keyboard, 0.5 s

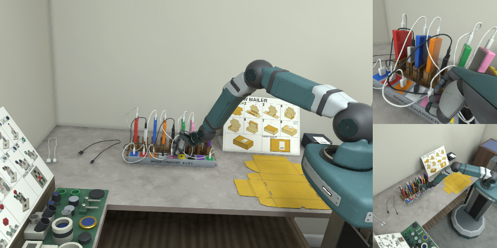R 1 658 1295, -52 86 -2, -12 -5 99, 4, tips 19 32 109, 18 57 109, 6 45 62. Base. Camera 707, 4 37 93, 100 -10 0

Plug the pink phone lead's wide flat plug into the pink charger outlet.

> a2 r1 s1 x4 thumb -4 -26 18 index -7 27 18 middle 0 -1 8
